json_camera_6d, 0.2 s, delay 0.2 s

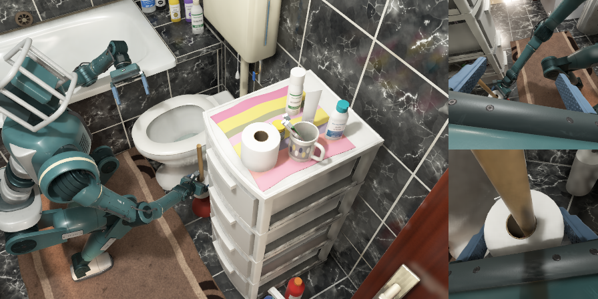R -111 151 1935, 39 -20 90, 88 37 -30, 100. L -356 -205 1547, 31 94 -12, -94 32 7, 110. Camera 1844, -1 -62 -78
{"right": {"position": [-0.111, 0.151, 1.935], "rotation": [0.272, -0.909, -0.316, 0.880, 0.367, -0.301], "gripper": 0.100}, "left": {"position": [-0.356, -0.205, 1.547], "rotation": [-0.106, -0.089, -0.990, -0.944, 0.322, 0.072], "gripper": 0.110}}

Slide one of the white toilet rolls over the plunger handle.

{"right": {"position": [-0.109, 0.171, 1.958], "rotation": [0.268, -0.910, -0.315, 0.879, 0.365, -0.305], "gripper": 0.110}, "left": {"position": [-0.357, -0.205, 1.547], "rotation": [-0.107, -0.090, -0.990, -0.944, 0.322, 0.073], "gripper": 0.110}}
